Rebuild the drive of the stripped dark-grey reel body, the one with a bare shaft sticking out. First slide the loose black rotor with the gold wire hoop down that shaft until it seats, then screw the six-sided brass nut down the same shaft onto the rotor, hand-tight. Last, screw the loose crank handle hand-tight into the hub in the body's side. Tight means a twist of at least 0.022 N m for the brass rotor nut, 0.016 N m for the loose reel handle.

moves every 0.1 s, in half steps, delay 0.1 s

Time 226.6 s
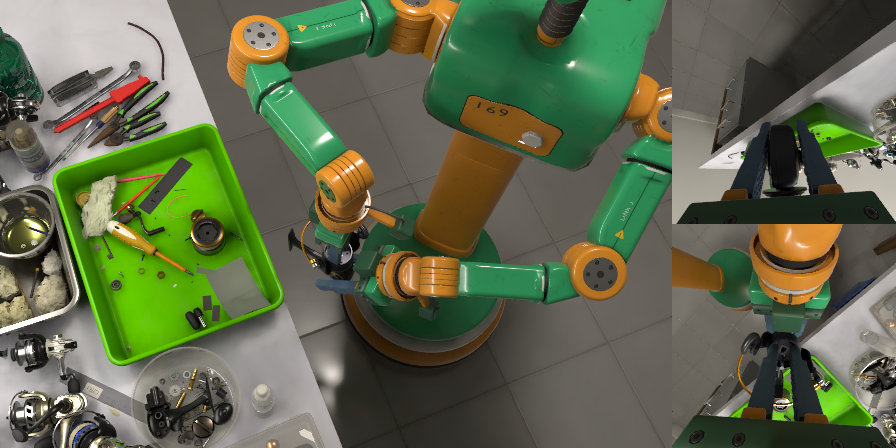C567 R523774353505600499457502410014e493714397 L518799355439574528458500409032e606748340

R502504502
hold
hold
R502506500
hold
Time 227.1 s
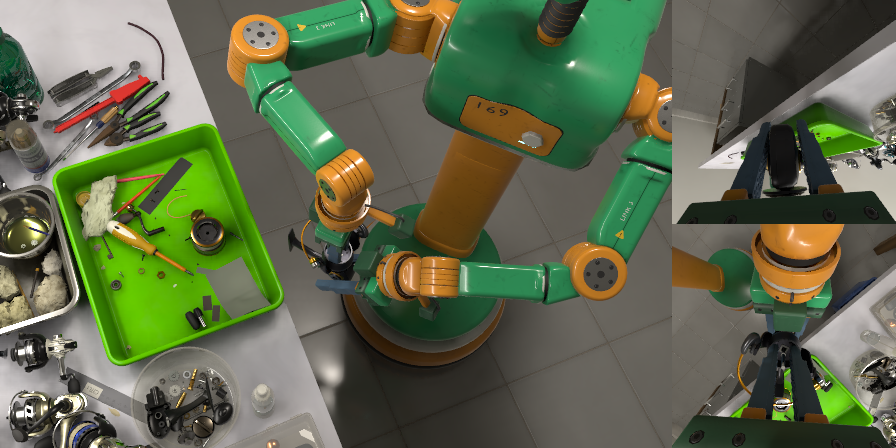C567 R523774353505600499457502410014e493714397 L518799355439574529458500409032e606748340

R502504502
R502504504
hold
hold
hold
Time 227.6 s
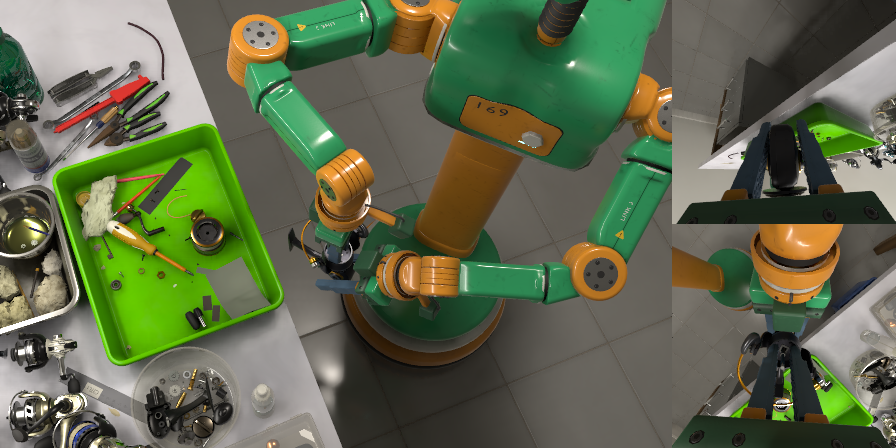C567 R523774353505600499457501410014e493714397 L518799355439574528458500409032e606748340

R504504502
R504504504
R506504506
R508504503
hold
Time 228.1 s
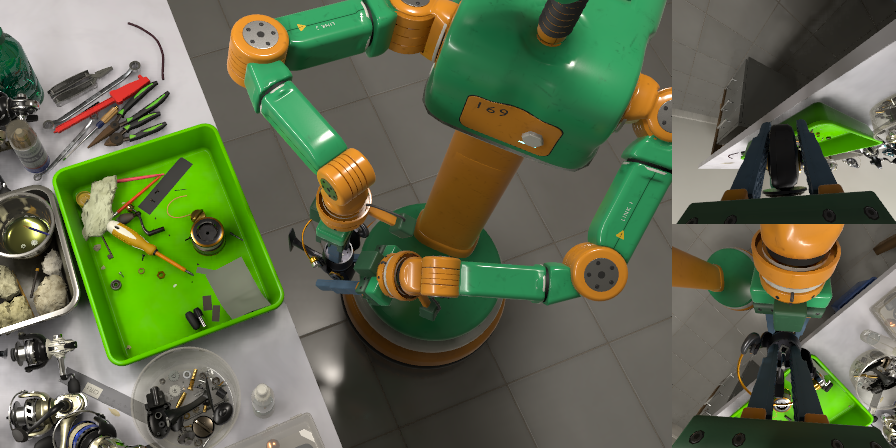C567 R523774354504600499457501410014e493714397 L518799355439574528458500409032e606748340

R504502500
R502502502
R502504502
R502504502498500502500
R502506502
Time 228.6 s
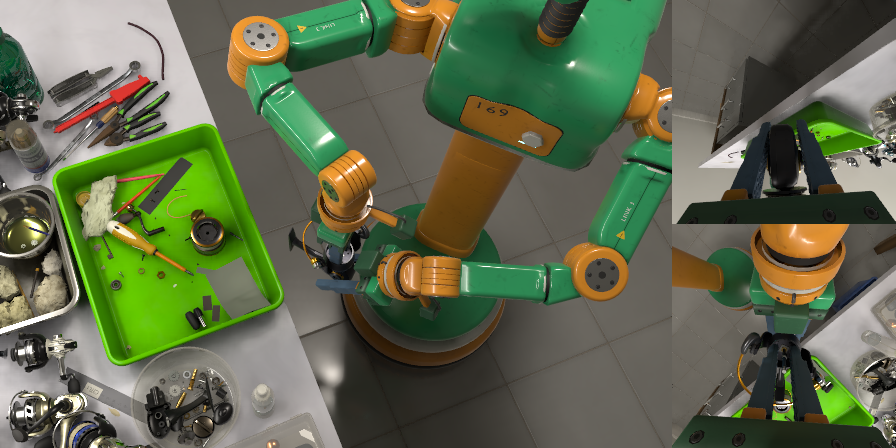C567 R524776354504600499457501410014e493714396 L518798355439574528458500409032e606748339

R502506502
R502506502
R502508502
hold
R502506502
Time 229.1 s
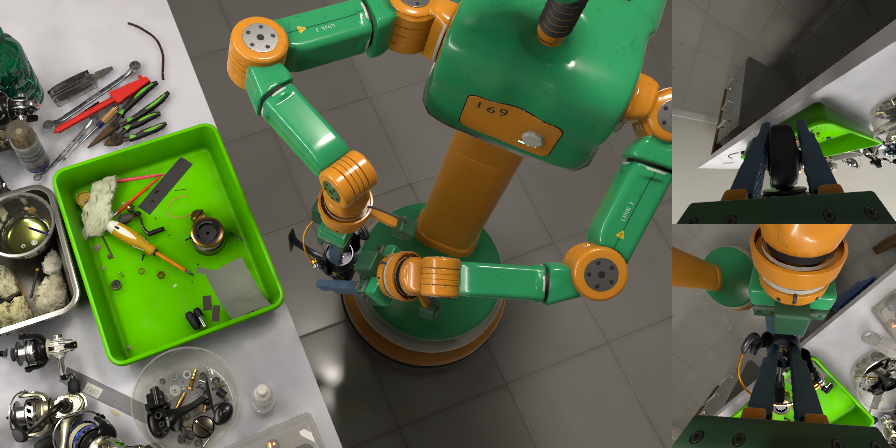C567 R524777354504600498457500410014e493715396 L518799355439574528458500409032e606748340

R502506502
R502508502
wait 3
R502500502 L502498502
hold
hold
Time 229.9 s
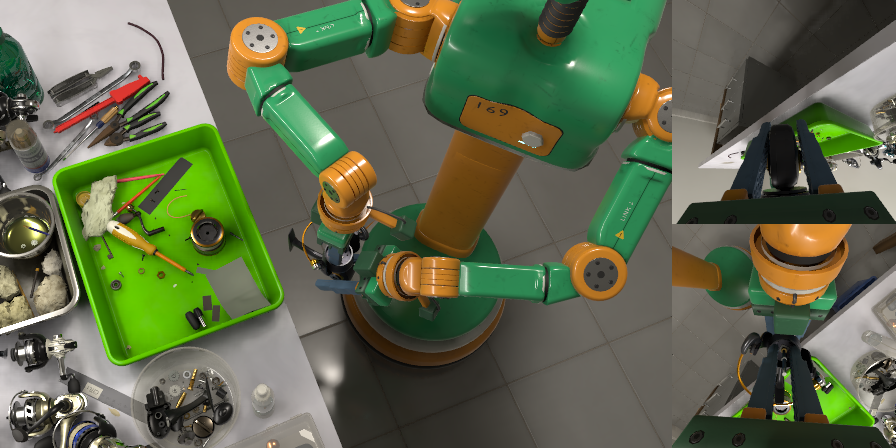C567 R523777354504600499457500410014e493715397 L518799355439574529458500409032e606748340

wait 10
L504498502
hold
hold
R502500502500500500495
hold
hold
R504498500
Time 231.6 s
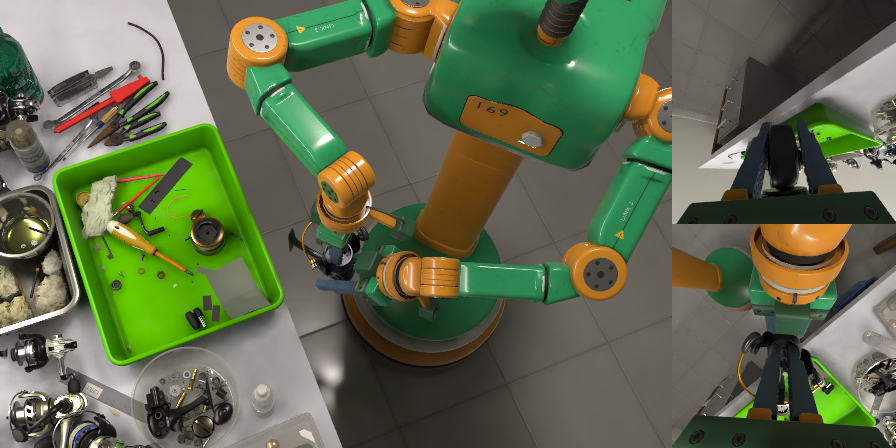C567 R523777354504600499457501410008e493715397 L518799355439574529458500409032e606748340

hold
hold
R502498502
R502490502
R502478502
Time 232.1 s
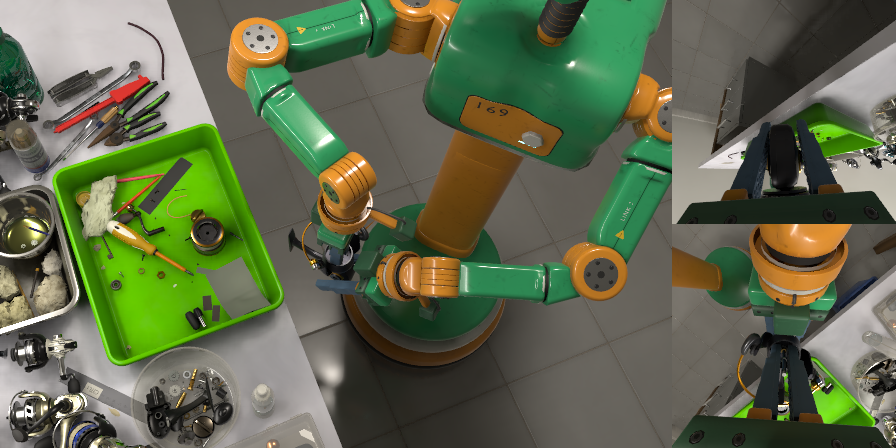C567 R524777354504600499457501410008e493715396 L518799355439574529458500409032e606748340

R502468502
R502460502
R496456502500504502500
R490456501500506502500
R484458497500510500500
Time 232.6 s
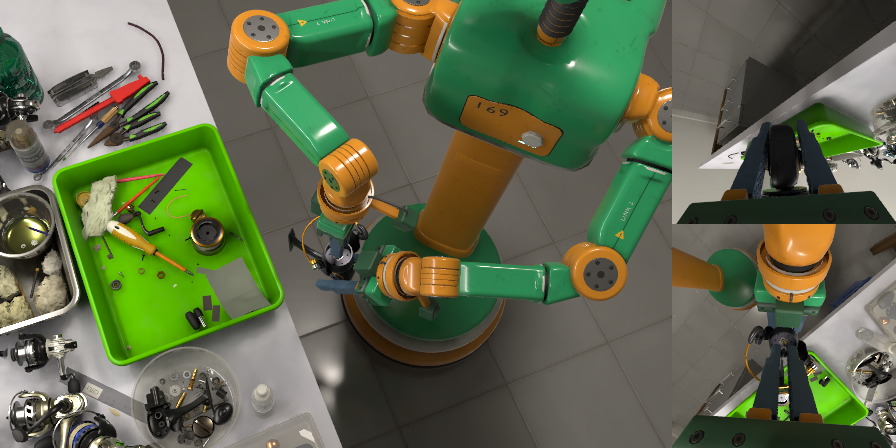C567 R523768354504600498456500410008e494711397 L518799355439574528458500409032e606748340

R476458494500516500538
R451474487502532502500
R427494481502546504540
R414516477502552504540
R414532475500552504540
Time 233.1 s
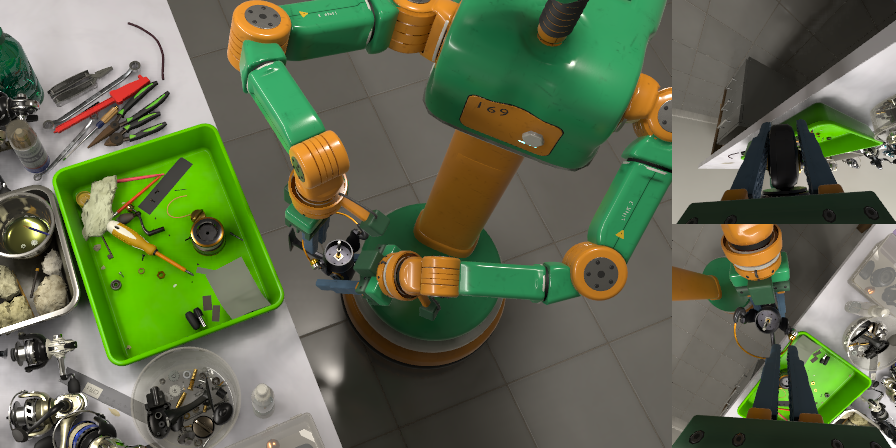C567 R509761350503600499433501425008e493710398 L518799355439574528458500409032e606748340

R424550477500548506540
R435562482500542506540
R447570485500534506528
R457576489500526506500
R469578492498518504500
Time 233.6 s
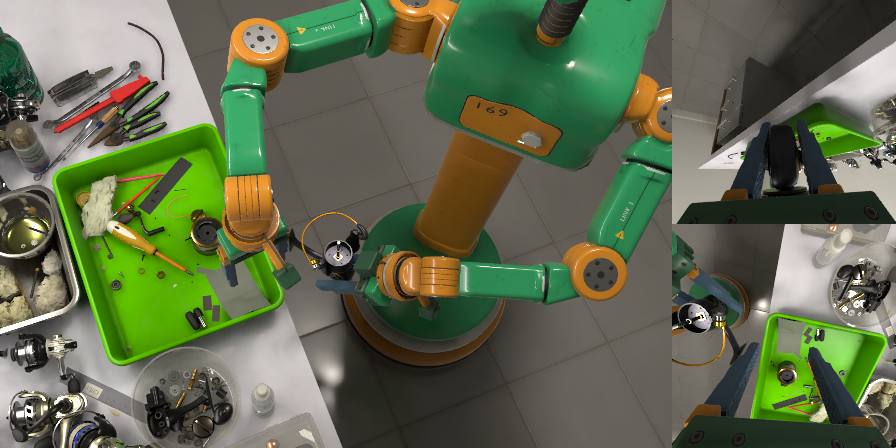C567 R493774344502600500412502453072e494715395 L518799355439574528458500409032e606748340

R482578495498510504500
R492576499
R500574500498502502500
R502548502
R502518502
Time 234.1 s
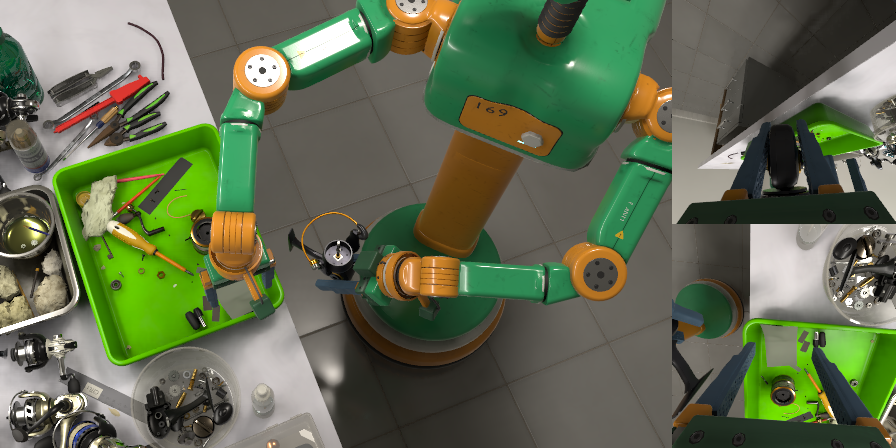C567 R488796343500600501407501462072e495725392 L518799355439574528458500409032e606748340

hold
hold
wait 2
R502500502
R502500500
hold
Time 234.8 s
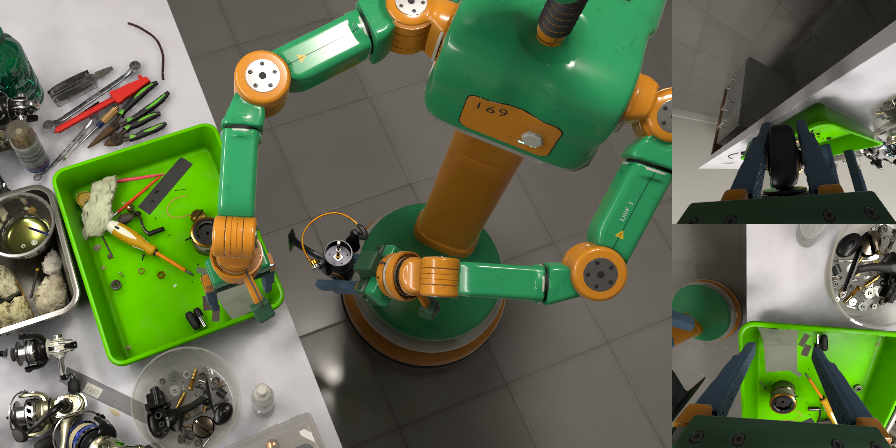C567 R487797343500600500407500462072e495725392 L518799355439574528458500409032e606748340

hold
hold
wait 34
R494512524500496500482
R483524547500492500465
R478528556500490500500e482502539
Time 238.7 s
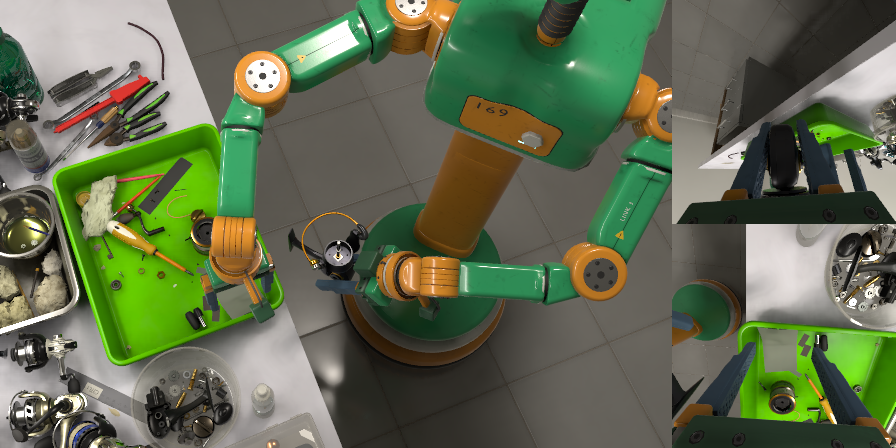C567 R487798344500600500408500461062e494726394 L518799355439574529458500409032e606748340

R479528553500490500479
R485530545500492500500
R486534539502494500500
R488534531502496502500 L504498500
R492536525500496502500
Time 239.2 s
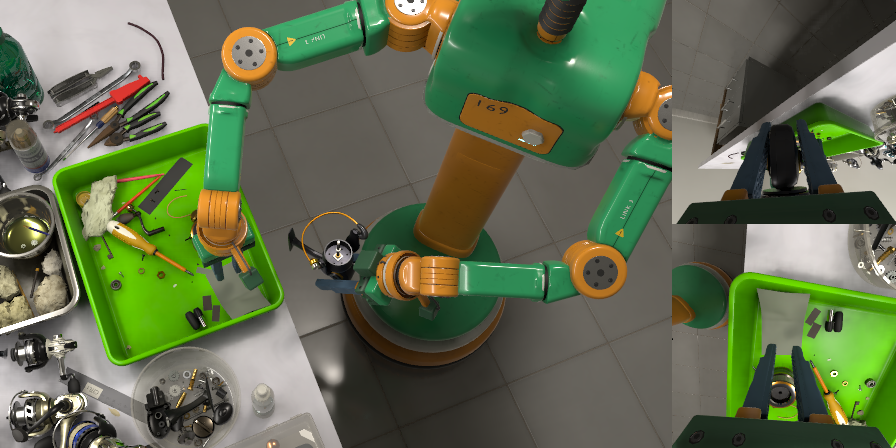C567 R481806356500600500411500454019e490727403 L518799355439574528458500409032e606748340

R497538516
R501538508
R504522502500500500500
R504506502
hold
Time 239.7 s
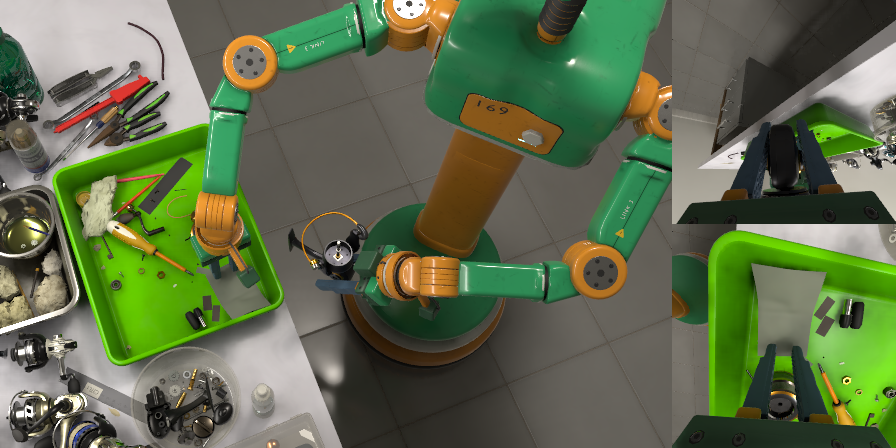C567 R480816360500600500412500453019e491731404 L518799355439574528458500409032e606748340

R502498502
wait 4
R504500502
R504502502
hold
R502502502
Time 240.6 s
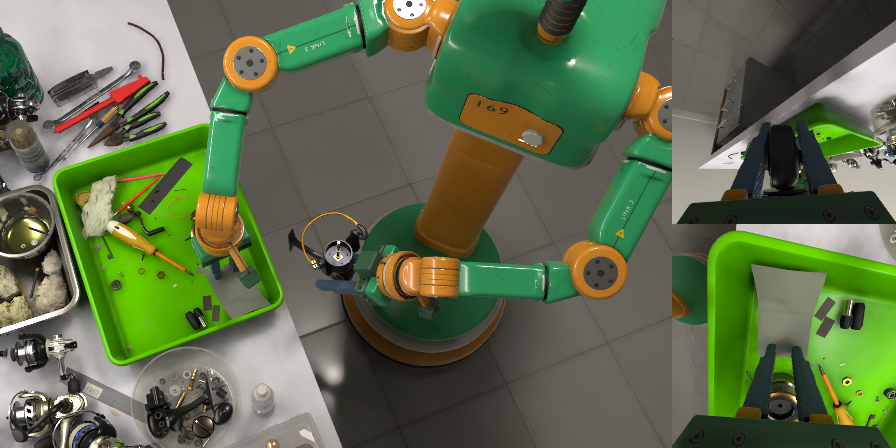C567 R480816360500600500412500453019e491732404 L518799355439574528458500409032e606748340

R502502502
R502502502
R504502502
R504502502
R502498502
